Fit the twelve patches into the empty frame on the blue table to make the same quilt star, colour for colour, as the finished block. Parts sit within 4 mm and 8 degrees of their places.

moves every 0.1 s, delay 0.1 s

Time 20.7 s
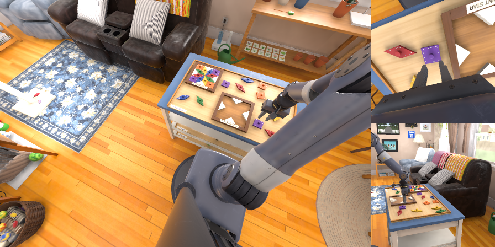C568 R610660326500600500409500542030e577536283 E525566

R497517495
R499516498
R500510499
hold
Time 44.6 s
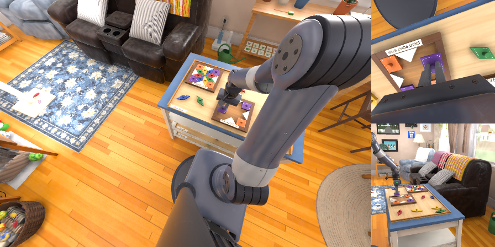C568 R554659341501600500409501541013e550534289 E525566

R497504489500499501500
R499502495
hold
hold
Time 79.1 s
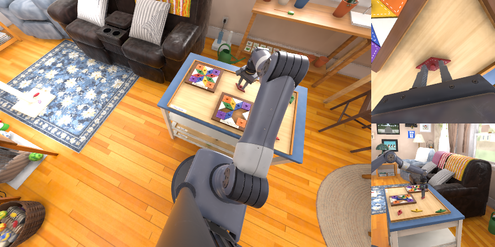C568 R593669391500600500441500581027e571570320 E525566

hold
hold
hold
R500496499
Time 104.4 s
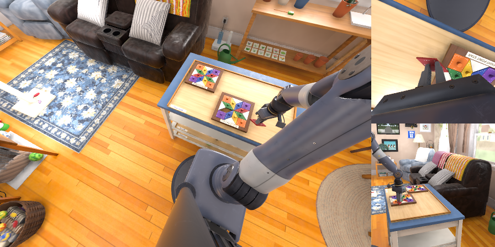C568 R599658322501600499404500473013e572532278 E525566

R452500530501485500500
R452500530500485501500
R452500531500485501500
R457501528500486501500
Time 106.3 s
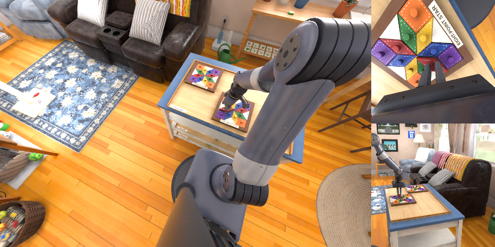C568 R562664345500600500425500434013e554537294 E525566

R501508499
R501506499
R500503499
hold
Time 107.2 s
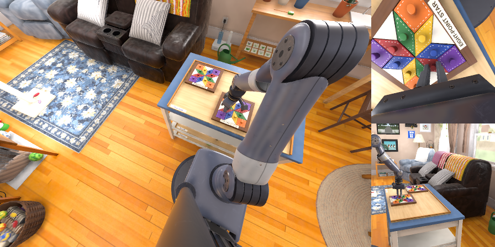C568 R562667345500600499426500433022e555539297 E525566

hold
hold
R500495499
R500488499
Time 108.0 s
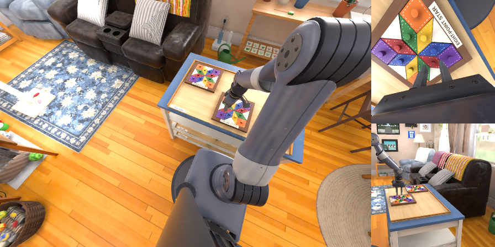C568 R562661345501600500426500433031e554536292 E525566

R501498500
hold
hold
R502488498500500500540
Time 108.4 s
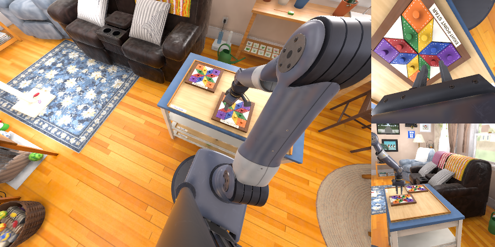C568 R562659345500600500426500433031e554535291 E525566

R505475498500500500540
R510463497501500500540
R514457496500500500540
R517455495500500500540
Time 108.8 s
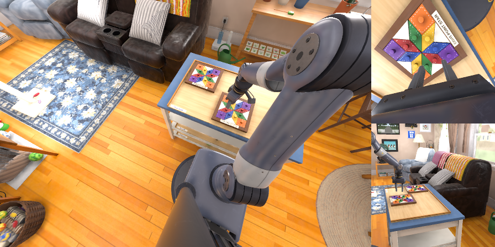C568 R564650345501600500426500433049e554532285 E525566

R518458496500500500540
R516468496500500500540
R511477497500500500534
R506488498
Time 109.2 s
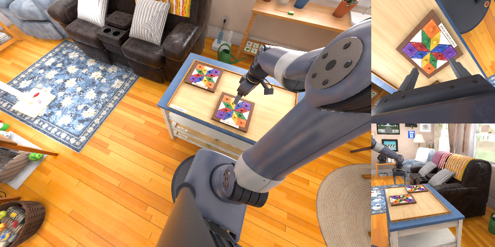C568 R571632343500600500426501433085e554527274 E525566

hold
hold
hold
hold
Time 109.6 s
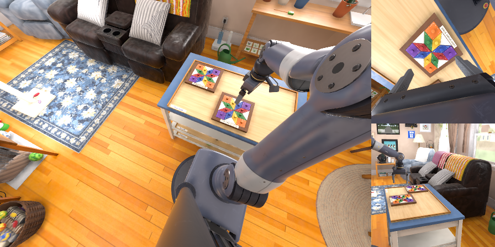C568 R573629343500600500426500433110e555526272 E525566

hold
hold
hold
hold
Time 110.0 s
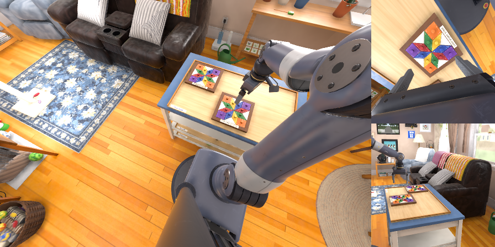C568 R573630343500600500426500433110e555526272 E525566

hold
hold
hold
hold
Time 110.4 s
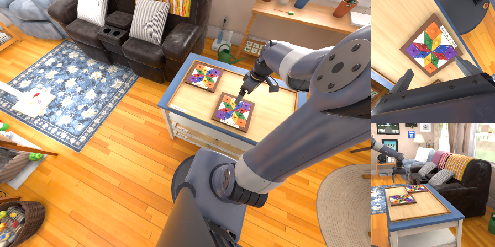C568 R573630343500600500426500433110e555526272 E525566

done
